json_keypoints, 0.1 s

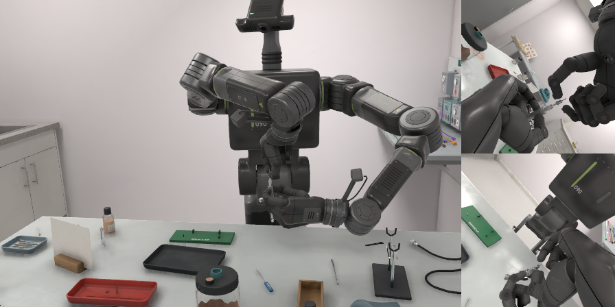R 440 -28 210, -10 -2 -99, -98 -17 10, 6, tips 17 32 106, 18 62 108, 6 44 74, -10 40 66, -21 39 59. L 436 -38 177, -65 -73 21, -75 67 2, 0, tips 18 -36 106, 19 -55 108, 7 -45 62, -11 -43 55, -23 -42 51. Base. Camera 1378 -72 502, -97 -5 -24, -4 100 -4
{"right": {"points": [452.0, -25.7, 329.0, 452.6, -25.6, 208.3, 427.2, -30.1, 211.0], "thumb": [17.2, 31.9, 106.4], "index": [18.3, 62.1, 107.6], "middle": [6.3, 43.6, 74.0], "ring": [-9.5, 39.9, 66.2], "little": [-21.0, 39.1, 59.1]}, "left": {"points": [513.9, 49.7, 151.0, 428.7, -31.3, 177.0, 443.6, -44.7, 176.6], "thumb": [18.2, -35.7, 105.9], "index": [18.7, -55.3, 107.7], "middle": [6.6, -45.4, 62.4], "ring": [-10.6, -43.3, 55.3], "little": [-22.5, -42.4, 50.9]}, "base": [0.0, 0.0, 0.000]}

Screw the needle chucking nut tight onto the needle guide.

{"right": {"points": [452.6, -26.9, 327.9, 453.1, -27.0, 207.2, 428.0, -31.4, 209.8], "thumb": [16.9, 31.4, 107.0], "index": [18.3, 62.0, 108.0], "middle": [6.2, 43.9, 73.7], "ring": [-9.5, 40.0, 65.8], "little": [-21.1, 39.4, 58.7]}, "left": {"points": [514.5, 48.5, 151.0, 429.3, -32.7, 176.7, 444.2, -46.0, 176.3], "thumb": [20.2, -55.7, 93.9], "index": [24.0, -35.2, 90.7], "middle": [6.6, -45.4, 61.9], "ring": [-10.8, -43.5, 54.9], "little": [-21.6, -42.1, 50.2]}}
